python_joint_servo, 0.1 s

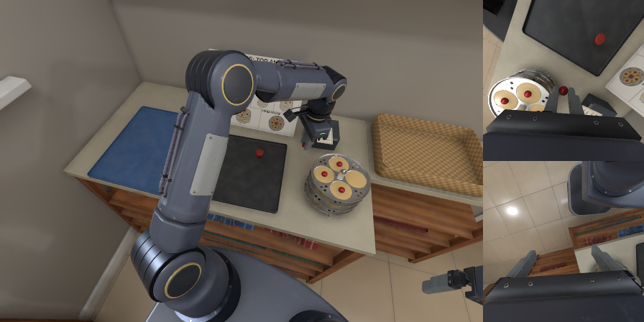R joints 8 -20 -3 126 -22 71 -4, 243 -315 266, 0 0 -100, 0 100 0, 110. L joints -17 49 4 72 -23 68 -21, 557 60 184, 0 0 -100, 78 62 0, 18. Torso joints 515. Base. Head 27 54. Camera 37 33 740, 52 27 -81, 45 -89 0
right.servo_j([0.136, -0.343, -0.046, 2.202, -0.381, 1.242, -0.062])
right.gripper.move(0.110)
left.servo_j([-0.302, 0.852, 0.065, 1.248, -0.410, 1.193, -0.370])
left.gripper.move(0.018)
torso.move(0.515)
base.move(0.000, 0.000, 0.000)
head.move(0.471, 0.942)

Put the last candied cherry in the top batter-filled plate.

right.servo_j([0.136, -0.343, -0.046, 2.202, -0.381, 1.242, -0.063])
left.servo_j([-0.413, 0.937, 0.077, 1.140, -0.395, 1.247, -0.274])
left.gripper.move(0.017)
